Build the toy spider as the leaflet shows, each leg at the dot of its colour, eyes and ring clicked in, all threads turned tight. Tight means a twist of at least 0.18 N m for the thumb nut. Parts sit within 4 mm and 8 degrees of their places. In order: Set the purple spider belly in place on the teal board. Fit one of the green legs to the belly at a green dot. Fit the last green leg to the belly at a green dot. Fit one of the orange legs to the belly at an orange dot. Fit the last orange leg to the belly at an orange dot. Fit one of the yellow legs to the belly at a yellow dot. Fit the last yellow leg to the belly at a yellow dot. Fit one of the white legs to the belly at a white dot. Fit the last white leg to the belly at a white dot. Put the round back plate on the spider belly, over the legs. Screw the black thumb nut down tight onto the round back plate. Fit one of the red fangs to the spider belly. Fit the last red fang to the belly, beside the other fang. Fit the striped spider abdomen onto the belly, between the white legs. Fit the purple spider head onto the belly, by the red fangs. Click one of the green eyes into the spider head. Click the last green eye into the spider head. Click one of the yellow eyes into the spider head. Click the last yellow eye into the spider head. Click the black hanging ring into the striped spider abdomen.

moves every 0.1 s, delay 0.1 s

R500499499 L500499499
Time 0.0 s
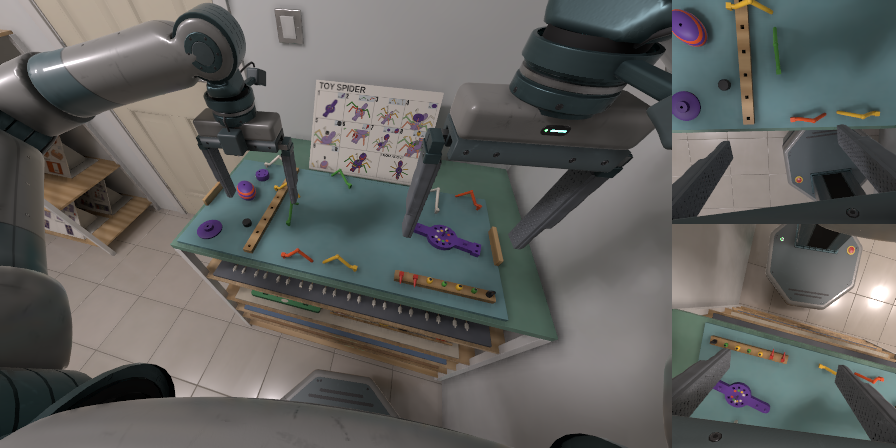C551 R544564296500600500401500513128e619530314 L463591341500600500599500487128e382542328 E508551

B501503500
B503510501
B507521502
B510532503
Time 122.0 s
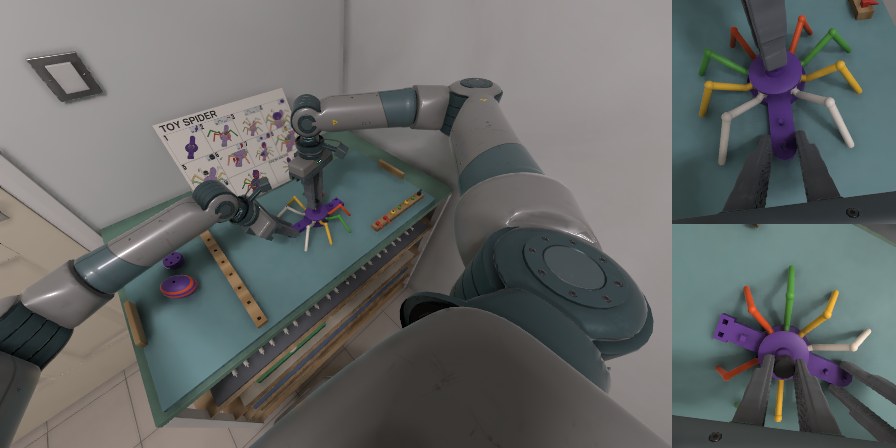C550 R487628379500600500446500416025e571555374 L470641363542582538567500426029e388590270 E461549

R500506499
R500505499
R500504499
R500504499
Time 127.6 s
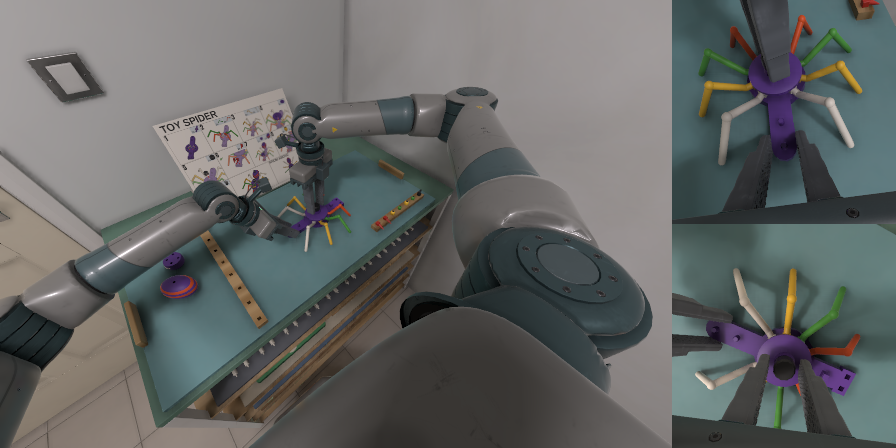C550 R487632379500600500544500590036e571559374 L470641363542582538567500426029e388590270 E461549

R500499499500429500500e499499500
R500499499500429500500
R500499499500429500500
R500499498500429500500e498496501
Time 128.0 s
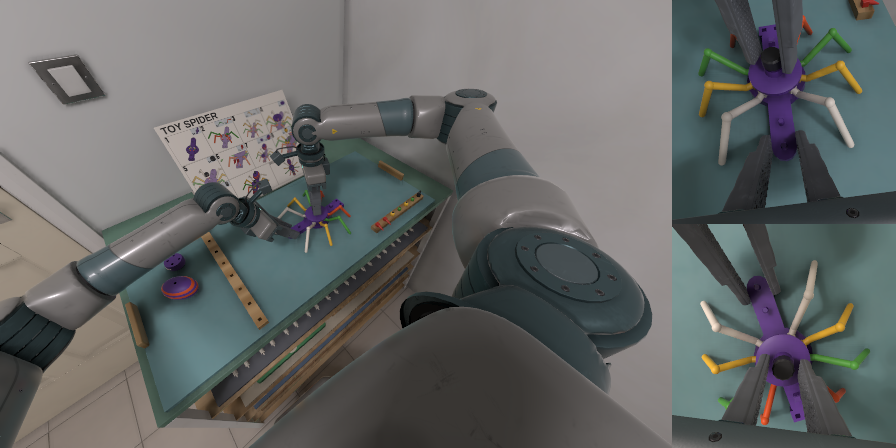C550 R487634379500600500465500594036e571560374 L470643363542582538567500426029e388591270 E461549

R500499498500429500500
R500498499500429500500
R500498499500429500500
R500498499500429500500
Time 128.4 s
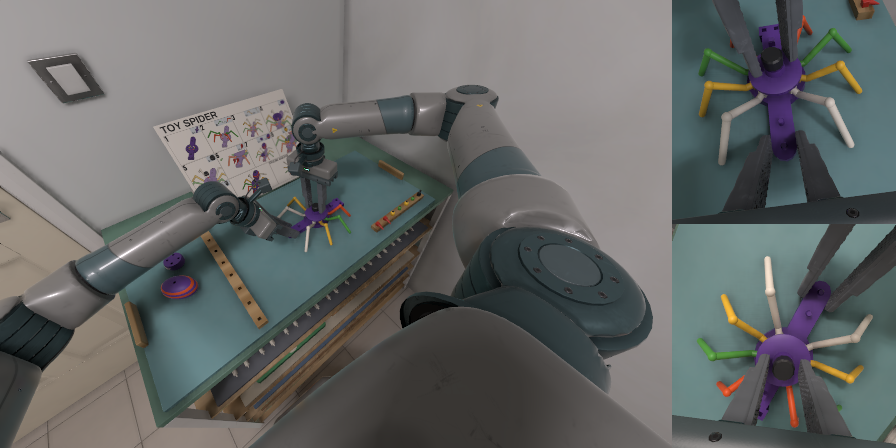C550 R487633379500600500407500538036e571558374 L470642363542582538567500426029e388590270 E461549

R500499499500429500500e497497501
R500499499500429500500
R500499499500429500500
R500498498500429500500
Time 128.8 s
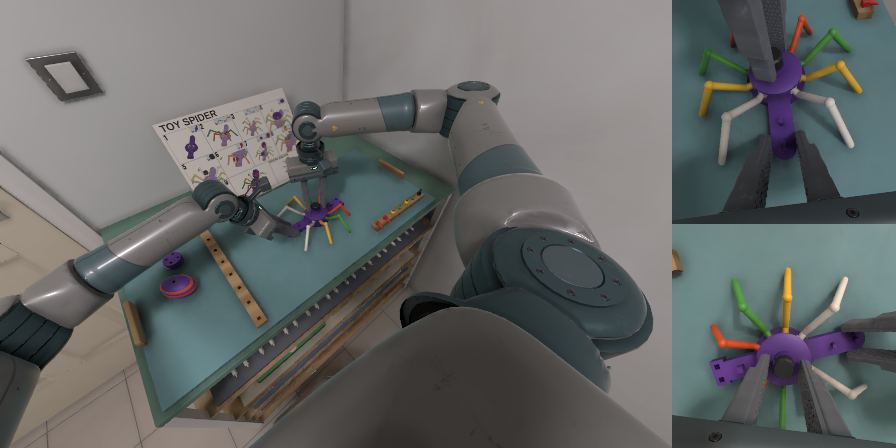C550 R487632379500600500409500458036e571556374 L470641363542582538567500426029e388590270 E461549

R500499498500431500500
R500499498501442500500e497498500
R500499499501456500500
R500499499501473500500
